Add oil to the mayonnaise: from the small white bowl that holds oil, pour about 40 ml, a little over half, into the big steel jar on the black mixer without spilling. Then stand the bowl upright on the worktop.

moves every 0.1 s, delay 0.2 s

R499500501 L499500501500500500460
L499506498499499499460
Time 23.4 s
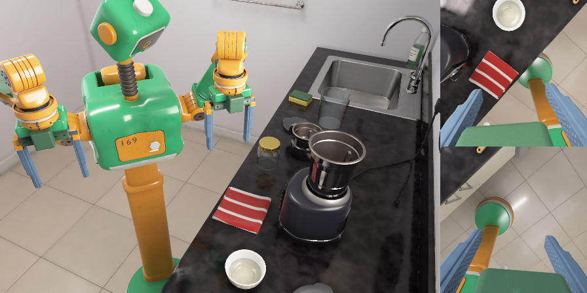C538 R419619386501600500406501466080e390585420 L505619416500600500406500466080e505585460

L498516493497498497460e507503501
L496529486495497494480e513507501
L494540480494495492500e515510496
L493546476492494491500e513511491
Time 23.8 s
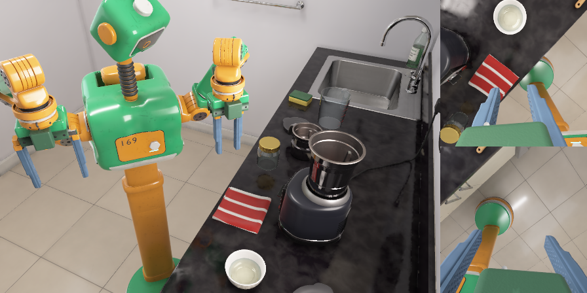C538 R419619386501600500406501466080e391585420 L504622414502600499406501465034e507586461

L493547475491494491500e509513486
L494548475491494491500e503511483
L495548475492494491500e496508480
L497548476492495491500e492509477
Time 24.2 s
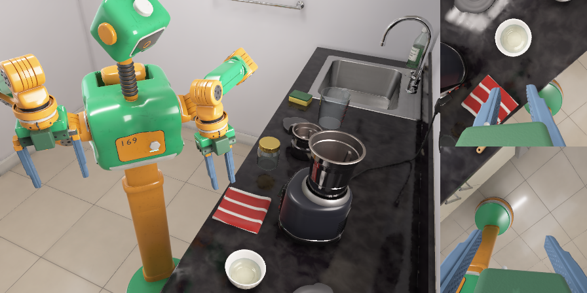C538 R419619386501600500406501466080e391585420 L502643403518598488411511456032e511590457

L498548477492495491500e492515473
R500500502 L499548477491494491500e491520470
L500548477491495492500e490526468
L502548478492495492500e492532469
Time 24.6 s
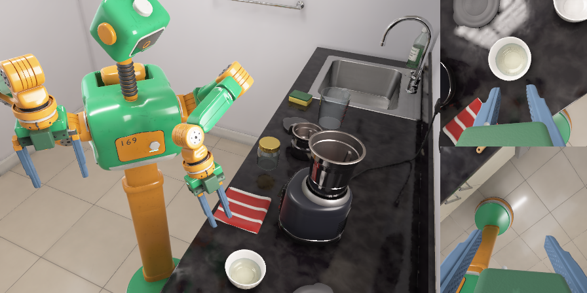C538 R418619386501600500406501466080e390585420 L501664392533592480417518447032e508595447

L503547480493496493500e493537471
L503538484495497495500e496534479
L503526490497498497500e498526487
L503514496
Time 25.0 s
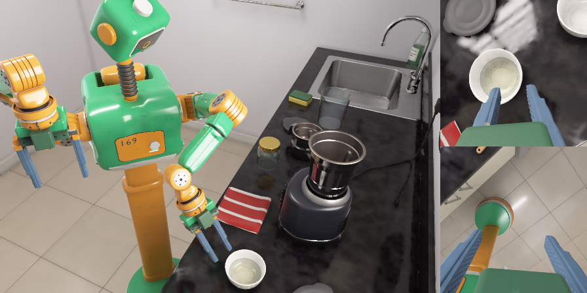C538 R419619386501600500406501466080e390585420 L502684383545586474424521439032e504607434

hold
L501501501
hold
hold
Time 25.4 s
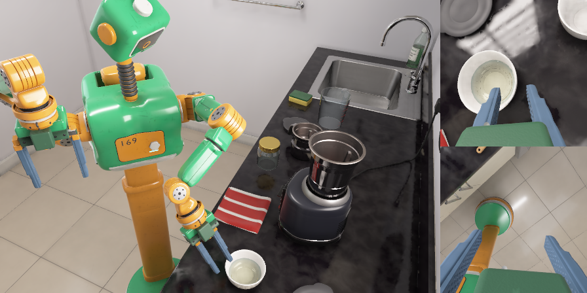C538 R419619386501600500406501466080e390585420 L503689380547585474425522438032e504614431

hold
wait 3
L506509498499500500500e506512499
L511519495e507520497
L513523494e505520497
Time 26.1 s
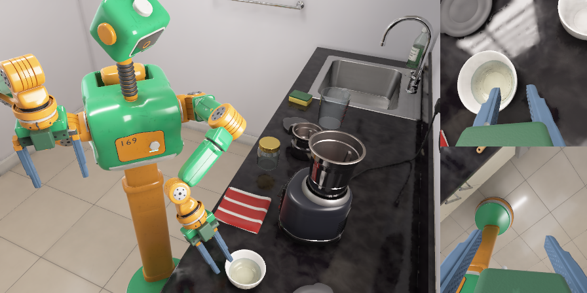C538 R419619386501600500406501466080e390585420 L503689380546585473425522438032e504614431

L512520495e504518498
L507513497499501500500e505514500
L503507499e504511500
hold
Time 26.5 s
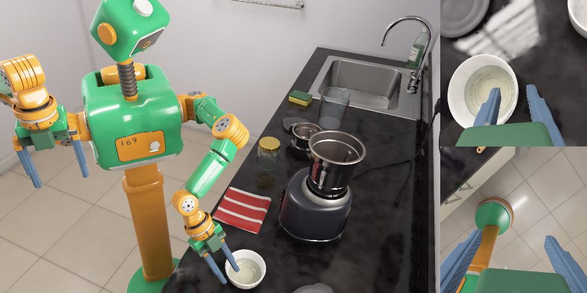C538 R419619386501600500406501466080e390585420 L508698378546584473425521437032e506622430

L500501501500500500500
L500500501
L500500501500500500468
hold
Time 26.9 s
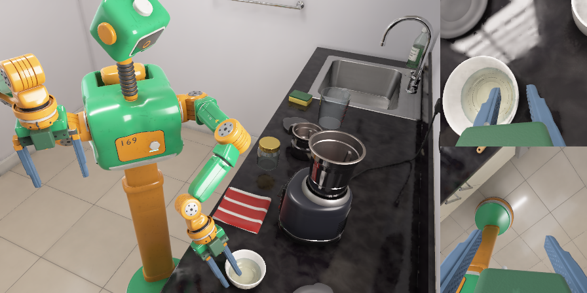C538 R419619386501600500406501466080e390585420 L509699377546584472425521438032e507625430

hold
hold
hold
hold
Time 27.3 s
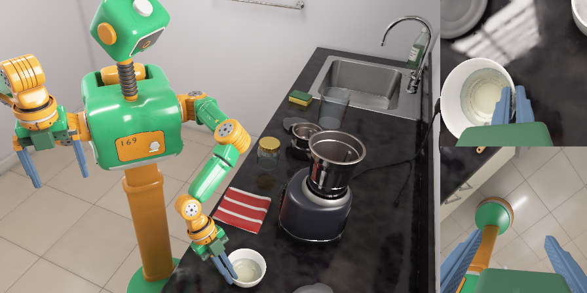C538 R419619386501600500406501466080e390585420 L509699377547584473425521438004e507625430

hold
hold
L500499501
L500495501
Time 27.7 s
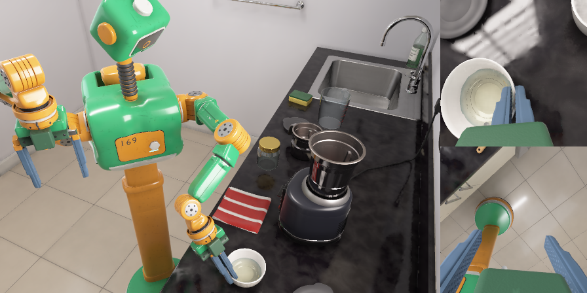C538 R419619386501600500406501466080e390585420 L509699377547584473425522438004e507625430

L500488501
L501476502
L501465502
L502455503501499500500
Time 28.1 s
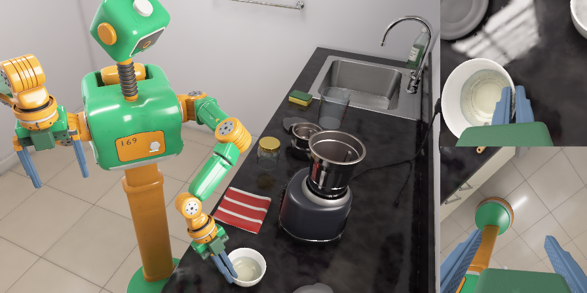C538 R419619386501600500406501466080e390585420 L509697377546584473425521438004e508623430

L504450503502499500500
L506449503502499501500
L507449504
L510449505501499500500
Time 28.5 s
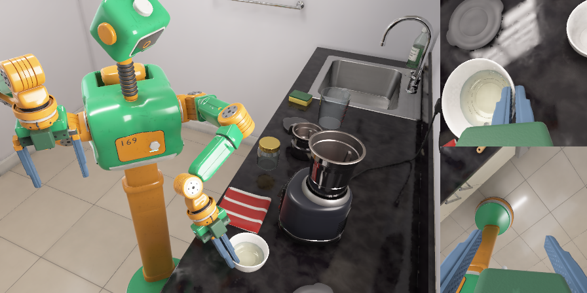C538 R419619386501600500406501466080e390585420 L509683378545585474425521437004e510614434

L512450506
L513450507
L515451509500499499500
L518452510
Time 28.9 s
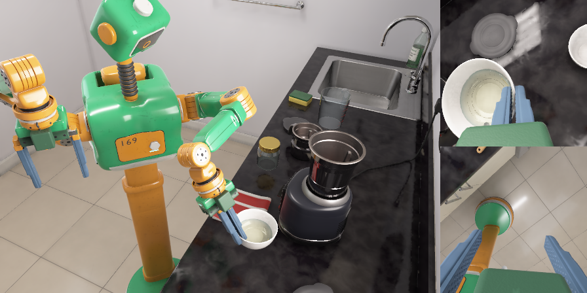C538 R419619386501600500406501466080e390585420 L513661379544587476425521437004e511605439

L521454511500499499500
L525456513500499498500
L528458515
L531462517497498499500
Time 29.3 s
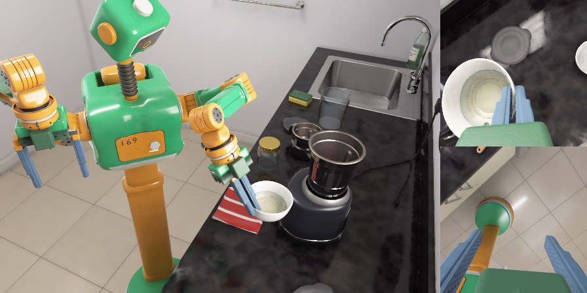C538 R419619386501600500406501466080e390585420 L520638383544587477425521437004e510599444

L533465518495498500500
L535469519493498500500
L535474518491499501500
L527483515492499501500
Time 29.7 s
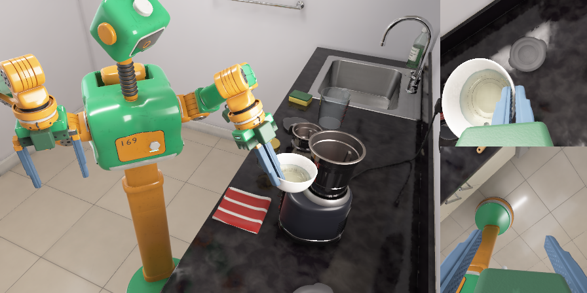C538 R419619386501600500406501466080e390585420 L531624389544586475426519435004e512595450

L518490510494499500500
L508495505
hold
hold
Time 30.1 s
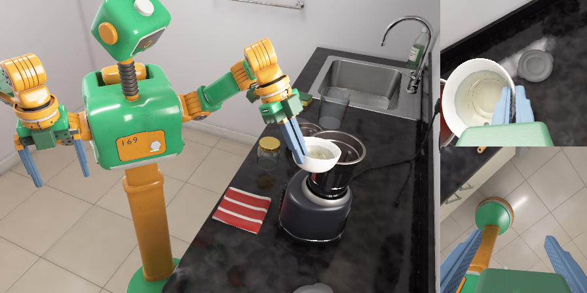C538 R419619386501600500406501466080e390585420 L545615395541584465426509433004e517595457

hold
hold
hold
hold
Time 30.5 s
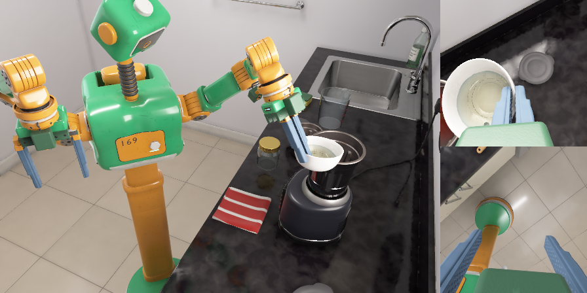C538 R419619386501600500406501466080e390585420 L545614395542584465426509433004e517595458

L497499502
hold
hold
hold
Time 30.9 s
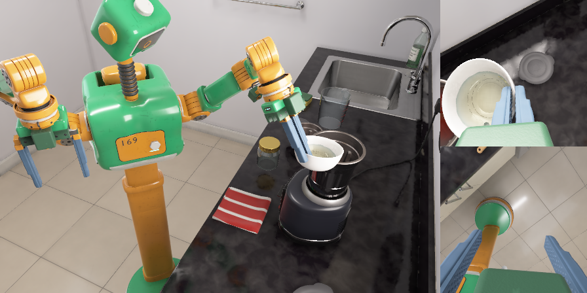C538 R419619386501600500406501466080e390585420 L545614396542584465427509433004e517595458

hold
hold
L506497505498500500500
L514494509495499500500
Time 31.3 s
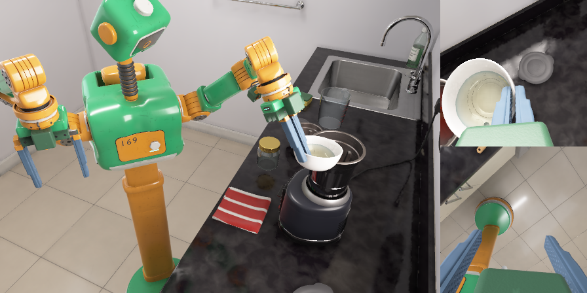C538 R419619386501600500406501466080e390585420 L545614396542584465427509433004e517595458

L523492514491499501500
L529492517489499502500
L533493519487499502500
L531495519486499502500
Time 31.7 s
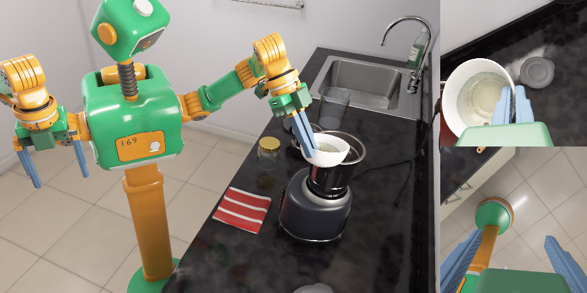C538 R419619386501600500406501466080e390585420 L551612398541581459427503432004e521596462

L519494514486499502500
L506494508487499502500
L498494504488500502500e507510518
L497494504489500502500
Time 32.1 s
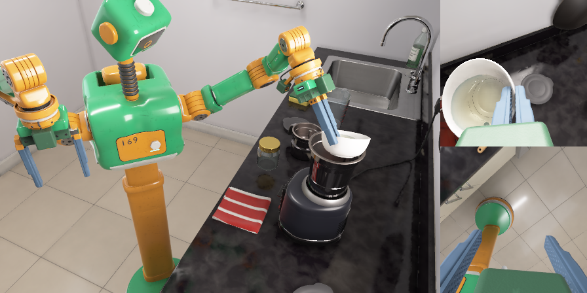C538 R419619386501600500406501466080e390585420 L563611405538574445427488432004e529602473

L498494505490500503500
L499495506490500503500
L499496505491500502500
L499496505492500501500
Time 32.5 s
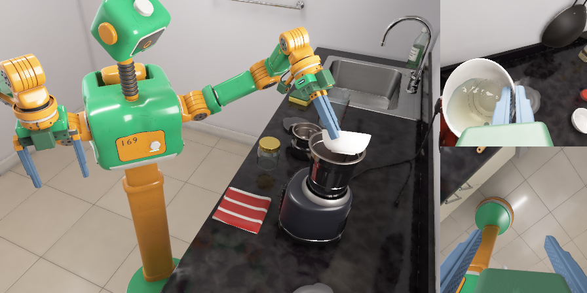C538 R419619386501600500406501466080e390585420 L564608407536564432429472436004e532607480

L499496504493500501500
L498497504494500501500
L498497504495500501500
L499497503496500501500
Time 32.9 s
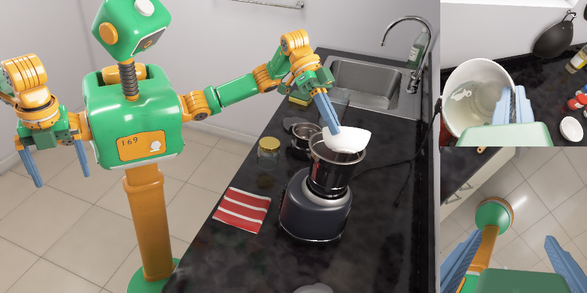C538 R419619386501600500406501466080e390585420 L564607408534556424429462440004e533612485

L499498502497500501500
L499499502497500500500
L498499502497500500500
L498498502
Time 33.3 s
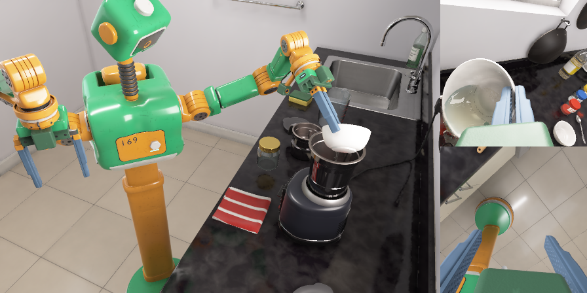C538 R419619386501600500406501466080e390585420 L564606409533552421430457443004e534615487

L498498502499500500500
hold
L498500500502500499500
L498501498505500498500
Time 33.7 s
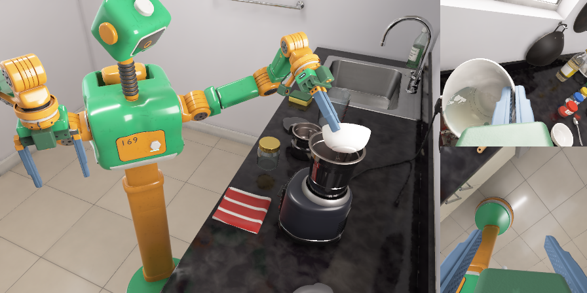C538 R419619386501600500406501466080e390585420 L564606410533549419430455444004e534616487

L497503496509500498500
L496504495513500497500
L496504494515500496500
L496505494515500495500
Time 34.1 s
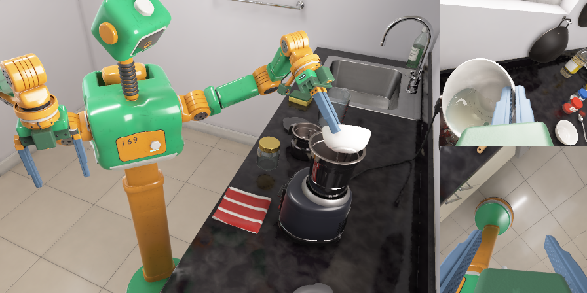C538 R419619386501600500406501466080e390585420 L564607409533555423430460441004e534613485

L497505495513500496500
L498504497511500497500
L498501500506500498500
L498500501502500499500
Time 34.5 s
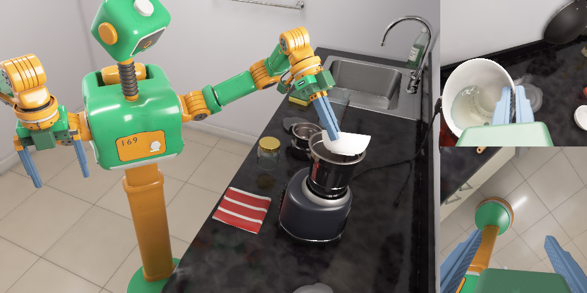C538 R419619386501600500406501466080e390585420 L563609406536567435428476435004e530605477

hold
hold
hold
hold
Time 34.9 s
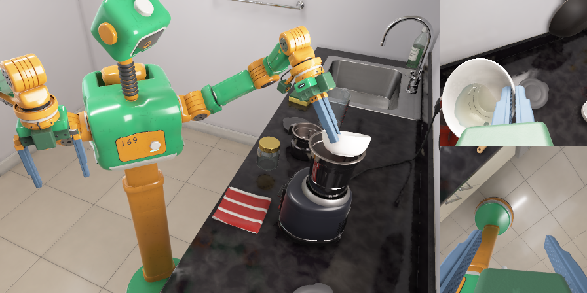C538 R419619386501600500406501466080e390585420 L563610405538571441428482433004e529603475

L498499500
L497499499
hold
L498498501
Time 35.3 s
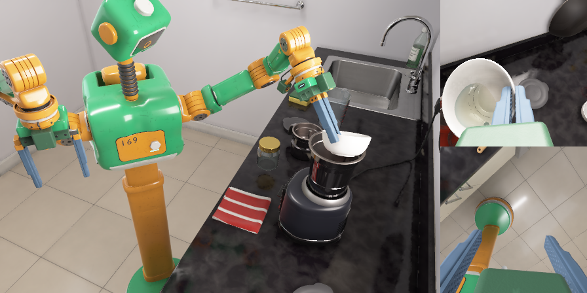C538 R419619386501600500406501466080e390585420 L563610405538571441428482433004e529603475

hold
hold
L493500500503500499500
L488500497506500498500
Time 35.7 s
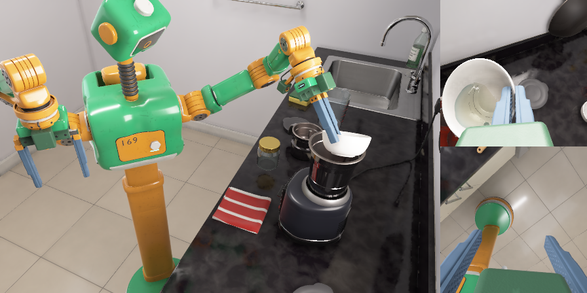C538 R419619386501600500406501466080e390585420 L563610405537571441428482433004e529603475

L479502491511500497500
L470504485514501496500
L464508481516501496500
L461511481517501496500
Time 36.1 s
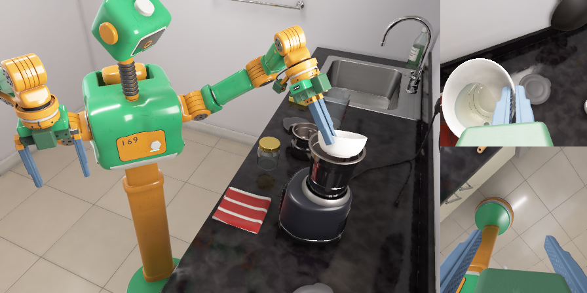C538 R419619386500600500406500466080e390585420 L559610403539575447428490432004e527600471

L460516481517501496500
L459520481515501496500
L460526481513501497500
L461531483510502498500
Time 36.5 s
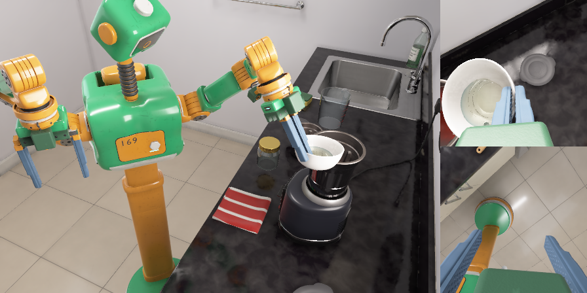C538 R419619386500600500406500466080e390585420 L546614396543583464427509432004e516594456

L464535484506502500500
L467538485
L471542487501501501500
L474545489
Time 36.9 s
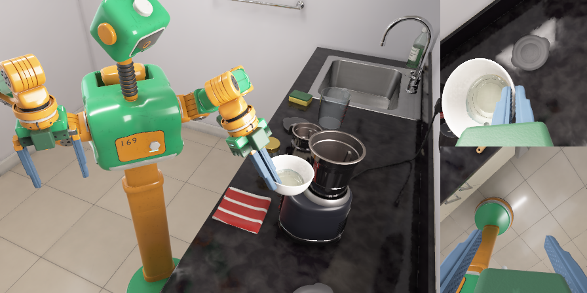C538 R419619386501600500406501466080e390585420 L528627386547586480427525436004e508596445

L477547491500501501500
L480549492
L483550494500502501500
L486551495
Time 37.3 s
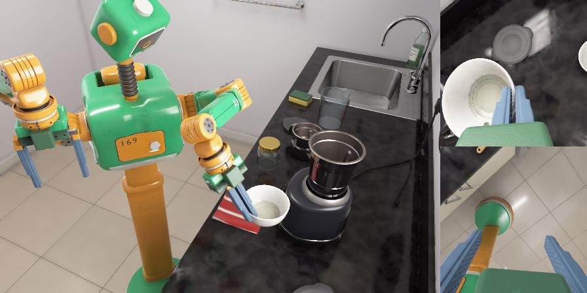C538 R419619386501600500406501466080e390585420 L517646380548586480427526437004e508602439

L489551497
L491551498
L493552499
L494551500
